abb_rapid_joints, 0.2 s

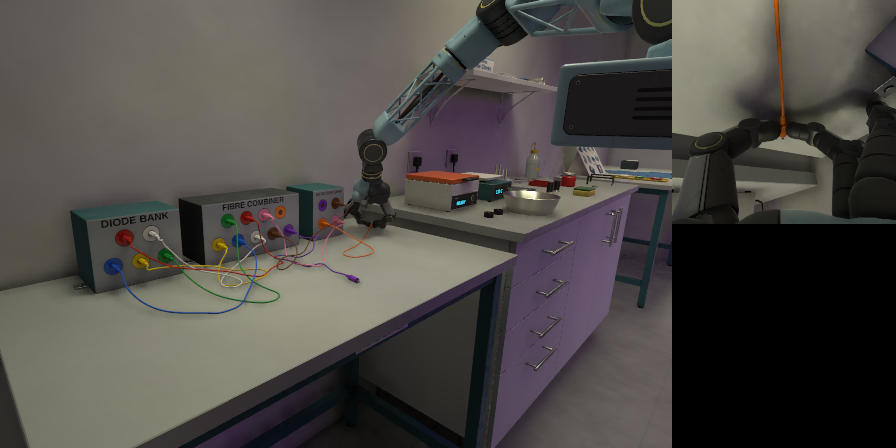R joints 46 75 38 84 -93 43 23, 801 -353 16, 19 -32 -93, 94 34 8, 5, tips 0 -16 158, 30 111 168, 0 12 161, -30 108 169. Torso joints 708. Camera 68 702 330, 62 -74 -24, -76 -65 2
MoveAbsJ [45.7,75.0,38.3,84.2,-93.1,43.1,23.3], vmax, fine, tool0;
g_MoveTo 4.6;
Set_thumb [0.0,-15.8,157.8];
Set_index [30.3,110.9,167.5];
Set_middle [0.0,12.1,160.7];
Set_ring [-30.3,108.2,169.1];
Set_torso [708.4];

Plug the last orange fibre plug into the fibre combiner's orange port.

MoveAbsJ [47.7,71.9,38.8,87.9,-92.8,43.2,23.5], vmax, fine, tool0;
g_MoveTo 0.0;
Set_thumb [0.0,-2.8,149.8];
Set_index [30.3,102.9,172.5];
Set_middle [0.0,-9.9,145.7];
Set_ring [-30.3,100.2,174.1];
